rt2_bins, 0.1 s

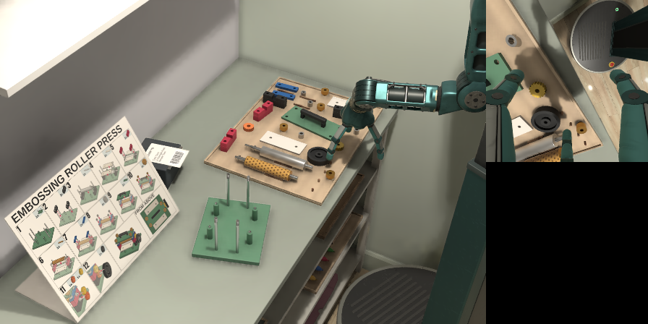R 303 96 56, 0 0 -100, -81 59 0, 148, tips 0 -84 152, 73 42 153, -73 42 152. Base. Camera -704 1307 1303, 59 -48 -65, -62 -79 1

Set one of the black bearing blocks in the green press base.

0 135 130 134 128 128 126 9 128 137 128 124 125 128 132 125 128 128 128 128
